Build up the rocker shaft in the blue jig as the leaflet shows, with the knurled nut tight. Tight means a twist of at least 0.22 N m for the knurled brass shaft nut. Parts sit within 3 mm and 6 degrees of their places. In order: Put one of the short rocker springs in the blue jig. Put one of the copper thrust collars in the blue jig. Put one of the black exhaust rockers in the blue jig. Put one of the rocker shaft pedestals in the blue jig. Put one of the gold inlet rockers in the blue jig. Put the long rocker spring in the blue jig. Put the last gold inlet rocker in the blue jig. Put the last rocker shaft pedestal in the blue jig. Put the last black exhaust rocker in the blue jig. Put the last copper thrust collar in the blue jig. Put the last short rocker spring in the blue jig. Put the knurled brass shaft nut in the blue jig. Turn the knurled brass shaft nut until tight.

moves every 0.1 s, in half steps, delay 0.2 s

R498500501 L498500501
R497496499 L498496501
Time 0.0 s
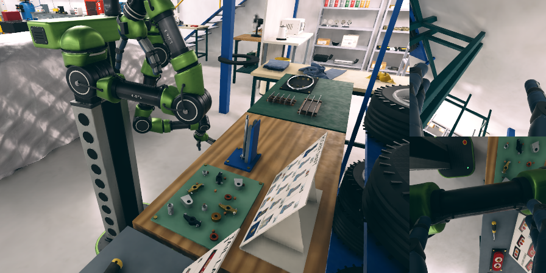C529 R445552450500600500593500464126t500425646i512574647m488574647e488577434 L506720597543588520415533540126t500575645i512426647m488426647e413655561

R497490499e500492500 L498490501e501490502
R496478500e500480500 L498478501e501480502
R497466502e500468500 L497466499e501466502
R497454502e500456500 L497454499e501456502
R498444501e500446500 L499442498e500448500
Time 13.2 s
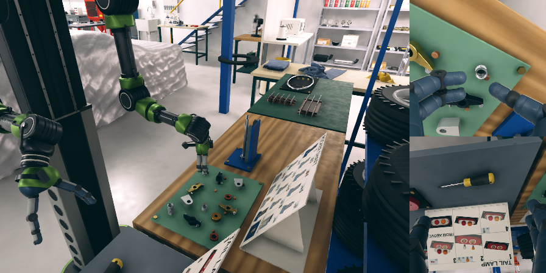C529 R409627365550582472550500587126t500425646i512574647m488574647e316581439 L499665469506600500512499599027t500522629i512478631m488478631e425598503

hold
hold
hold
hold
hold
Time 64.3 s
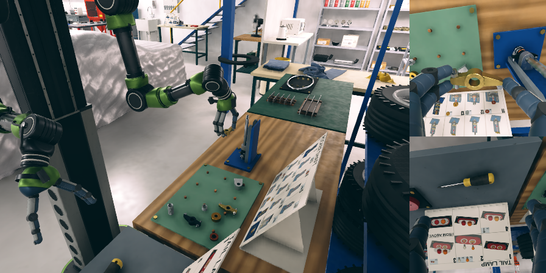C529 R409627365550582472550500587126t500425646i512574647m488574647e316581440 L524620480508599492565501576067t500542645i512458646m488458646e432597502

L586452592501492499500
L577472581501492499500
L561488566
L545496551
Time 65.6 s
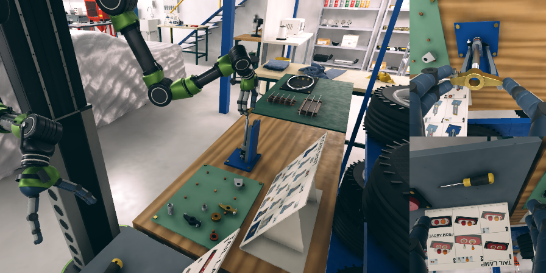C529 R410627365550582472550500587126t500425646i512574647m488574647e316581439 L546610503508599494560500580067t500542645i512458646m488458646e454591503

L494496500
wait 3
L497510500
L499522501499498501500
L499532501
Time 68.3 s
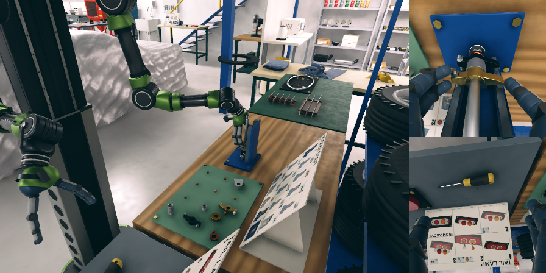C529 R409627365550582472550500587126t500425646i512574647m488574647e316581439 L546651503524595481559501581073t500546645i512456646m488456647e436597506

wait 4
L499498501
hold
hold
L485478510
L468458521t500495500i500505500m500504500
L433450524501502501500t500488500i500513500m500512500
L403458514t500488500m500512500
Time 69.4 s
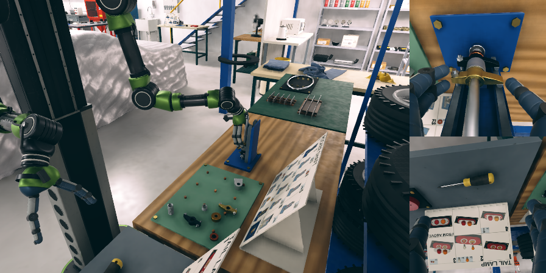C529 R410627365550582472550500587126t500425646i512574647m488574647e316581439 L545649503524595481559501581076t500547645i512454646m488454647e435597506

L388478473503504503500t500488500i500512500m500512500
L387496429504504504500t500488500i500512500m500512500
L395510393507506507500t500488500i500512500m500512500
L401518376505508509500t500498500i500502500m500502500
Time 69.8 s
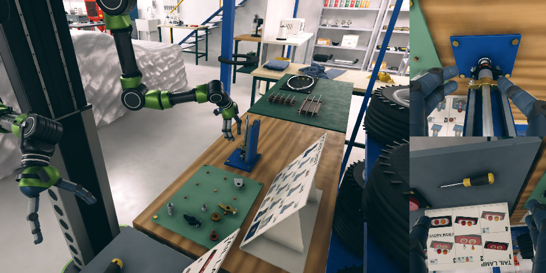C529 R409627365550582472550500587126t500425646i512574647m488574647e316581439 L531644504523596482560500580050t500534645i512467646m488467647e424598507

L408520368505508509500t500494498i500504499m500505499
L408522365505510509500t500499500i500499500m500501500
L408522365506510510500t500495499i500503499m500504499
L408522365506510510500t500494499i500505499m500505499
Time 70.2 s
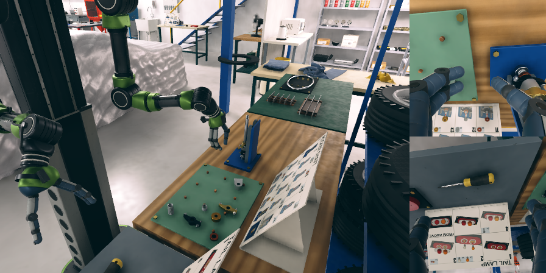C529 R409627365550582472550500587126t500425646i512574647m488574647e316581439 L516646485519597485563500578035t500526645i512474646m488474646e414598509

L409522364506510510500t500501500i500499500m500500501
L408522363506508510500t500498500i500501500m500502500
L409520361508508509500t500502501i500500501m500500501
L408522363508508509500t500499501i500501501m500501500
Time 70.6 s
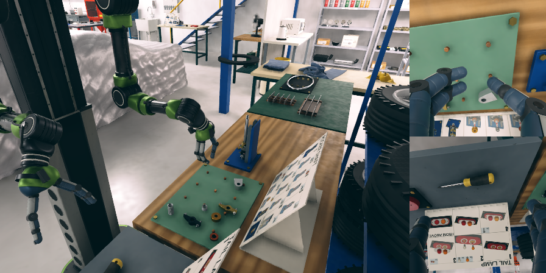C529 R409627365550582472550500587126t500425646i512574647m488574647e316581439 L501649463514598488567500574028t500522644i512477645m488477646e414598511

L408520363506510510500t500496499i500503500m500504499
L408522363506510510500t500501500i500501500m500500501
L409522367505508509500m500499500
L413524371505508509500t500503501
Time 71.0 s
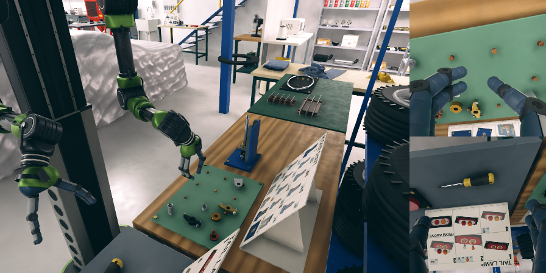C529 R409627365550582472550500587126t500425646i512574647m488574647e316581439 L487653442509599492570499571026t500521645i512478646m488479646e420598506

L422528385504506507500m500499500
L434530401
L451534429501502504500
L466534453500502503500
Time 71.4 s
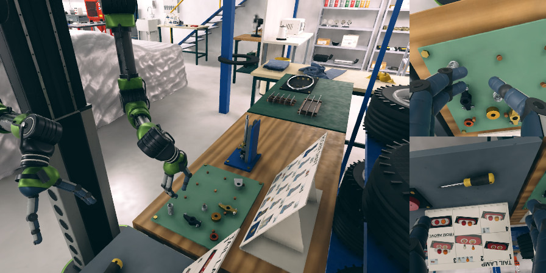C529 R409627365550582472550500587126t500425646i512574647m488574647e316581439 L474657422505600495573499568029t500524645i512478646m488477647e425597494

L480524475
L491514490
hold
hold
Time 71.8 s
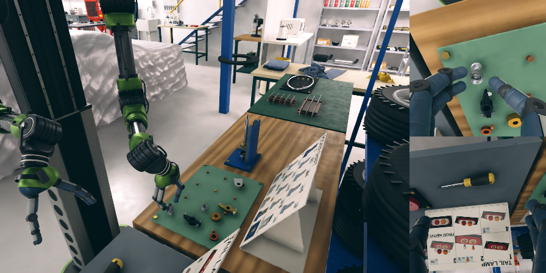C529 R409627365550582472550500587126t500425646i512574647m488574647e316581439 L469662414504600496574500568029t500524645i512478646m488477647e426595486

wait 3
L500498503
L501500504
hold
hold
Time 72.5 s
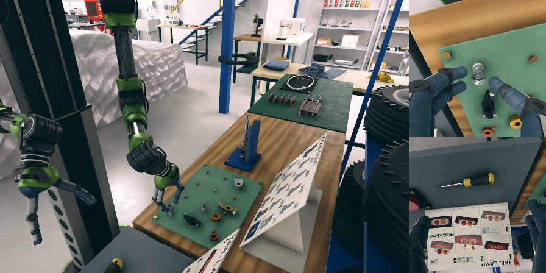C529 R409627365550582472550500587126t500425646i512574647m488574647e316581439 L468662414504600496574500567029t500524645i512478646m488477647e426595486

hold
hold
L500510503
L500520503
L501528501
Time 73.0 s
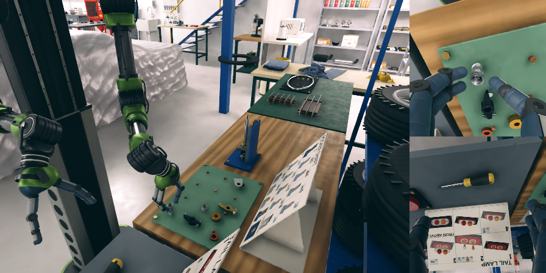C529 R409627365550582472550500587126t500425646i512574647m488574647e316581439 L469663414504600496574500567029t500524645i512478646m488477647e426595486

L501530501
L500526503
L500522503500500500500t500496500i500503501m500504500
L500514503t500495500i500504501m500505500
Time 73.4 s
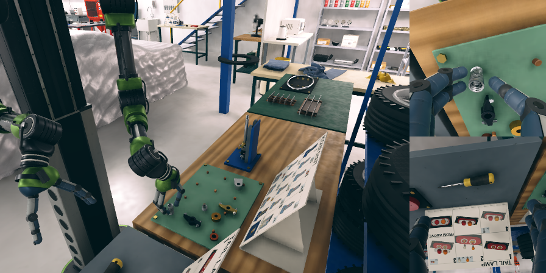C529 R409627365550582472550500587126t500425646i512574647m488574647e316581439 L469667415504600496574500567029t500524645i512478646m488477647e426595485

L500508503m500505500
Lt500495500i500505500m500505500
Lt500495500i500506500m500505500
Li500506500m500505500
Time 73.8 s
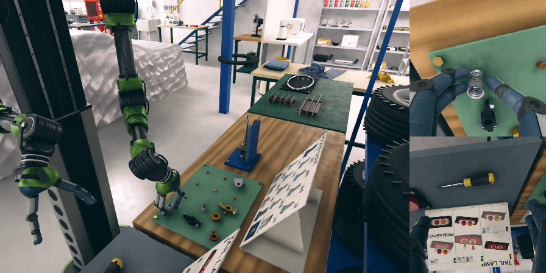C529 R409627365550582472550500587126t500425646i512574647m488574647e316581439 L469669415504600496574500567021t500519645i512481647m488482647e427595485

Lt500495500i500506500m500505500
Lt500499500i500502499m500501500
Lt500496498i500503498m500503498
Lt500493497i500506497m500505498
L499496501t500491496i500507497m500507497
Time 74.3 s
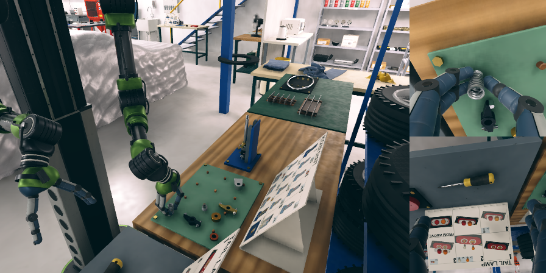C529 R409627365550582472550500587126t500425646i512574647m488574647e316581439 L469669415504600496574500567013t500516646i512486648m488486647e427595485

L500470503
L505442509
L525416531
L549404555
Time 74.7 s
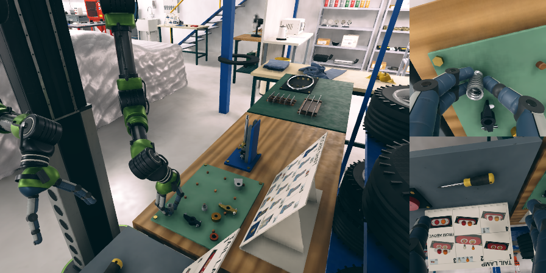C529 R409627365550582472550500587126t500425646i512574647m488574647e316581439 L469669415504600496574500567011t500514645i512486646m488486646e426595485

L571404584
L586410600
L592416611501498499500
L596420612501498499500
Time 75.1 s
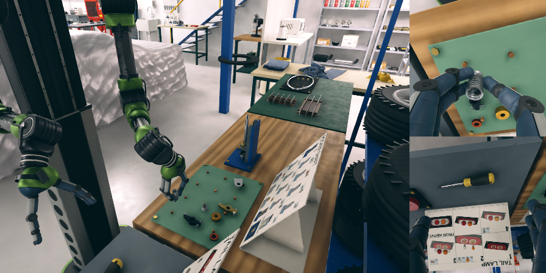C529 R409627365550582472550499587126t500425646i512574647m488574647e316581440 L475655421504600495574500567011t500514645i512486646m488486646e426596491

L596420612
L596422612501498499500
L598422614
L598422614
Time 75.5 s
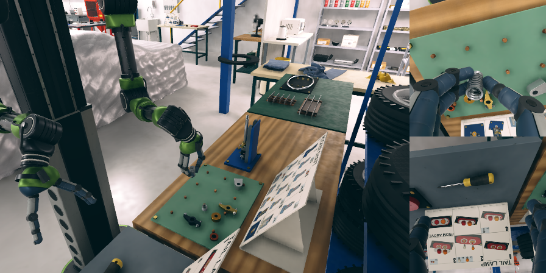C529 R409627365550582472550500587126t500425646i512574647m488574647e316581440 L490642438503600495573501568011t500514645i512486646m488486646e425597498

L598422614501498499500
L598422614
L598422614
L598424614501498499500
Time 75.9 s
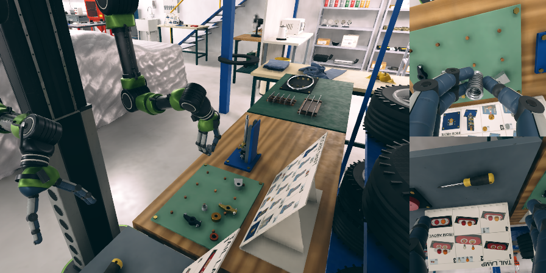C529 R409627365550582472550500587126t500425646i512574647m488574647e316581440 L505630456503600495573501569011t500514645i512486646m488486646e427597500

L599426615
L599428615
L599436615
L598448614
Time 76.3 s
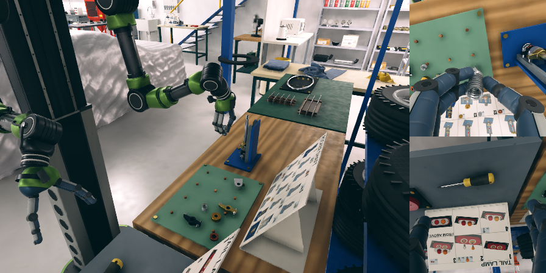C529 R409627365550582472550500587126t500425646i512574647m488574647e316581440 L521618473503600495572501569011t500514645i512486646m488486646e435596499

L590464605501498499500
L579480596
L562492576
L546498558
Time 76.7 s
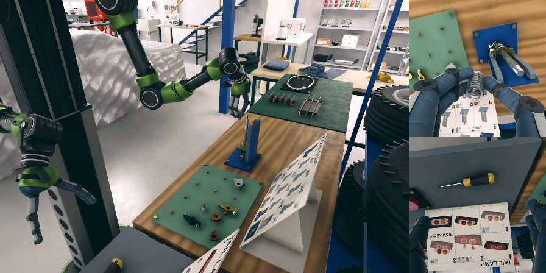C529 R410627365550582472550500587126t500425646i512574647m488574647e316581440 L536610491503600496572501569011t500514645i512486646m488486646e448593500

L526498536
hold
L502498506
hold
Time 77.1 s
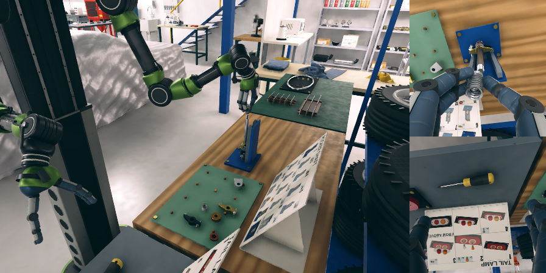C529 R410627365550582472550500587126t500425646i512574647m488574647e316581440 L545609502503600496571501570011t500514645i512486646m488486646e454591503

hold
hold
hold
L496498498
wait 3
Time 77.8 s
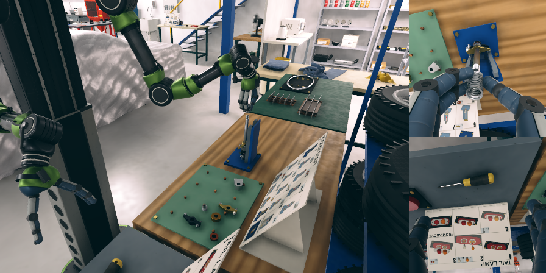C529 R410627365550582472550500587126t500425646i512574647m488574647e316581439 L546609502503600496571500570011t500514645i512486646m488486646e455591503

hold
L496504501496500501500
L497512503491500502500
L497520503
L498526504493500504500t500493498m500508497
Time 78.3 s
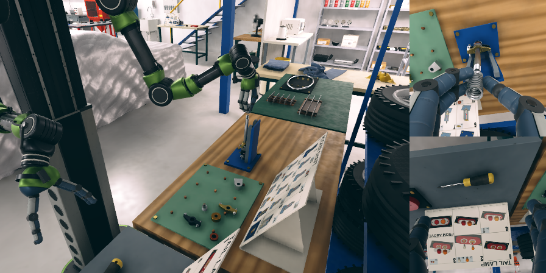C529 R410627365550582472550500587126t500425646i512574647m488574647e316581439 L546609502503600495571501570011t500514645i512486646m488486646e455591503

L499530501
L499532501
L497534500
L497534500
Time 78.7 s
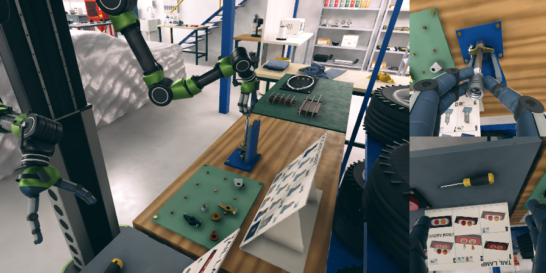C529 R410627365550582472550500587126t500425646i512574647m488574647e316581439 L546613502501600491571505570011t500514645i512486646m488486646e454591504

L497536500497500497500
L496540501495500494500
L496552501489500488500
L494562502484500482500
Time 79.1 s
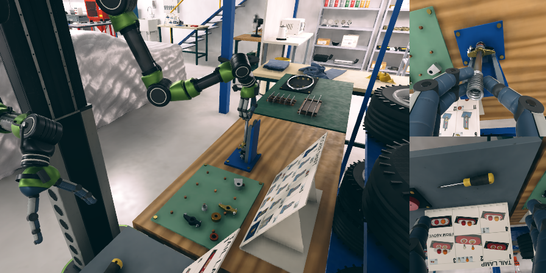C529 R410627365550582472550500587126t500425646i512574647m488574647e316581439 L546619502501600491571505570011t500514645i512486646m488486646e452592504

L494576502477500477500
L493586504475500474500
L494590502480500480500
L496586501
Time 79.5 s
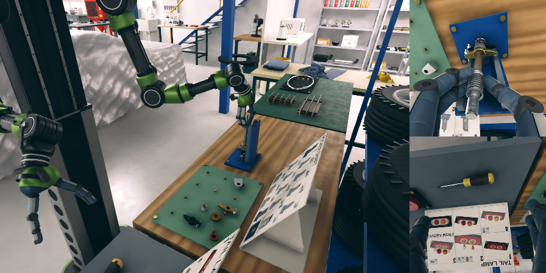C529 R410627365550582472550500587126t500425646i512574647m488574647e316581439 L546630503510598482572505569011t500514645i512487646m488486646e445594506

L497570500
L497554500t500495498i500504499m500506498
L499534499t500498499i500501500m500502499
Lt500501500i500499500m500499500
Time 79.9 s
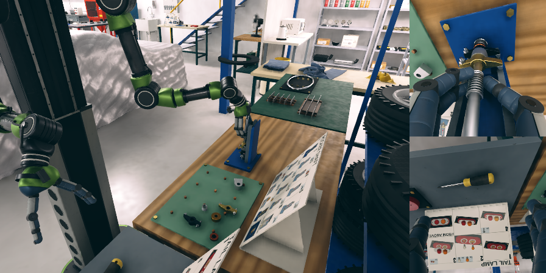C529 R409627365550582472550500587126t500425646i512574647m488574647e316581440 L546642503517596476572505569011t500515645i512487646m488486646e438596507

Lt500502500i500498500m500498500
Lt500503500i500497500m500496500
Lt500503500i500497500
Li500497500
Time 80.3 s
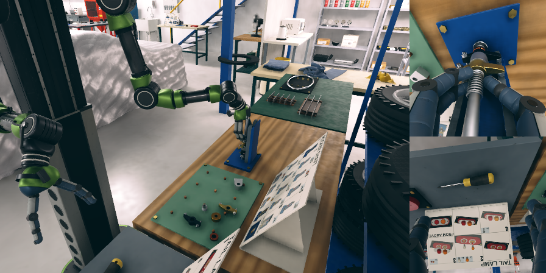C529 R409627365550582472550500587126t500425646i512574647m488574647e316581439 L546646502517596476572505569015t500517645i512485646m488484647e437596507

hold
Lt500501500
hold
Li500499500
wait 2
L485478513
L471460528t500505500i500496500m500495500
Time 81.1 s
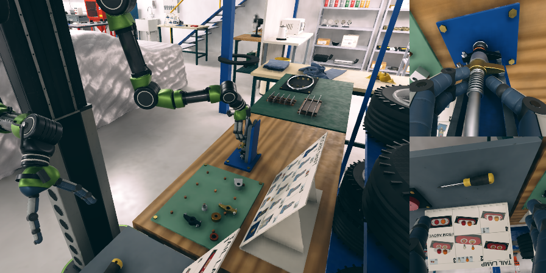C529 R409627365550582472550500587126t500425646i512574647m488574647e316581439 L546646502517595476572505569021t500520645i512481646m488481647e437596507

L440452547501506501500t500513500i500487500m500487500
L418460549504514502500t500521500i500479500m500479500
L413482502505526503500t500525500i500474500m500474500
L427504439508536503500
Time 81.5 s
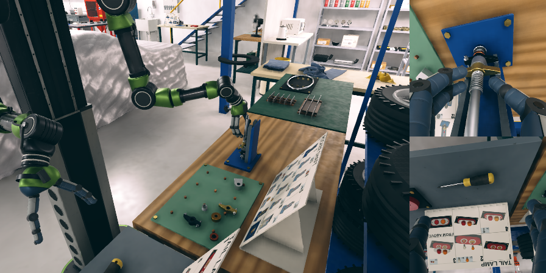C529 R410627365550582472550500587126t500425646i512574647m488574647e316581439 L541641507516596476573505568035t500527645i512475646m488475647e434597508

L449520382510544505500
L465528355512550505500
L474532344512554505500
L477532341514558504500
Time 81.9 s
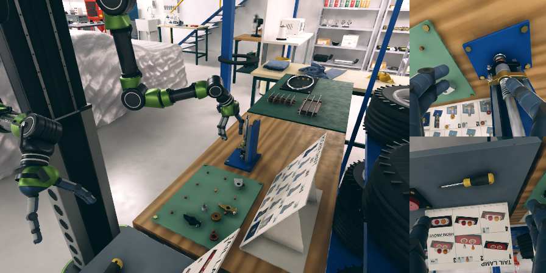C529 R409627365550582471550500587126t500425646i512574647m488574647e316581439 L529641498510597478585503553078t500548645i512453646m488453647e424598507

L479532340514560504500
L479532340514562501500
L477532341514562501500
L477532341513560499500
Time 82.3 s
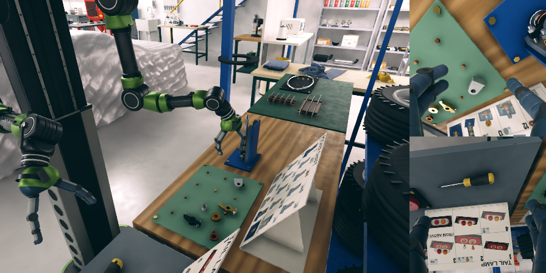C529 R410627365550582472550500587126t500425646i512574647m488574647e316581439 L526646473502599484597502525079t500549645i512452646m488452647e426598505

L477532338511558498500
L477532338511556498500
L479532343510554496500
L478534351509548495500
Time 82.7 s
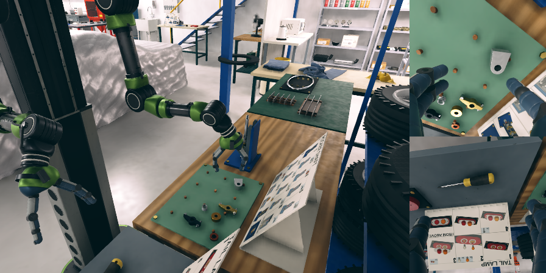C529 R409627365550582472550500587126t500425646i512574647m488574647e316581439 L523652449498600492600501492080t500549645i512452646m488452647e432597500

L480536368506540495500
L481538388504532496500
L487538418503522497500
L491536447
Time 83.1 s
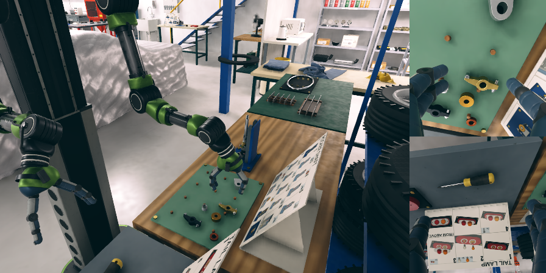C529 R409627365550582472550500587126t500425646i512574647m488574647e316581439 L520657426499600499594501467080t500549645i512452646m488452647e439594491

L495526473
L496514490499504499500
hold
L499500501
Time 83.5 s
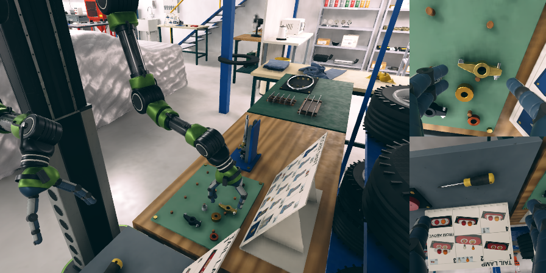C529 R409627365550582472550500587126t500425646i512574647m488574647e316581439 L519663417500600500592500460080t500549645i512452646m488452647e442592484

L499500501500500500500
hold
hold
L500510503
L500520503
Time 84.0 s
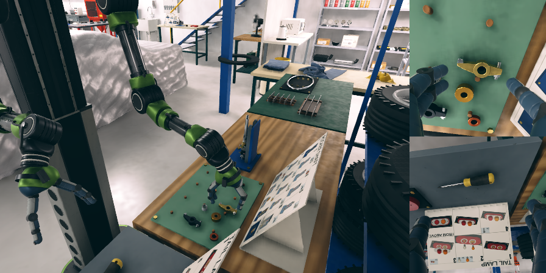C529 R409627365550582472550500587126t500425646i512574647m488574647e316581440 L518663417500600500591500459080t500549645i512452646m488452647e442592484

L501528504
L503528503
L503526503500498500500
L501520501t500496500i500505500m500504500
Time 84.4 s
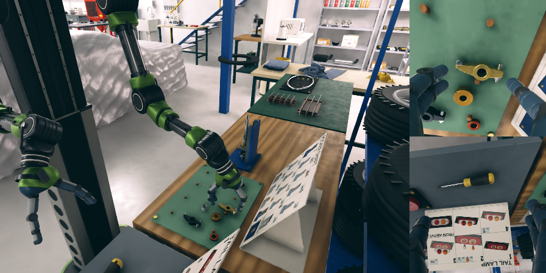C529 R409627365550582472550500587126t500425646i512574647m488574647e316581440 L519666417500600500591500459080t500549645i512452646m488452647e443592484

L499514501t500489500i500511500m500511500
Lt500496500i500503500m500502500
Li500502500m500502500
Lt500499500m500500499
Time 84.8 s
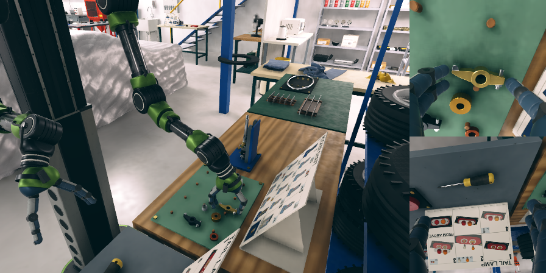C529 R409627365550582472550500587126t500425646i512574647m488574647e316581439 L519670417500600500592500460073t500545645i512456646m488455647e444591483

Lt500495500i500504500m500504500
Lt500491500i500506500m500507500
Lt500490499i500508500m500508500
Li500509500
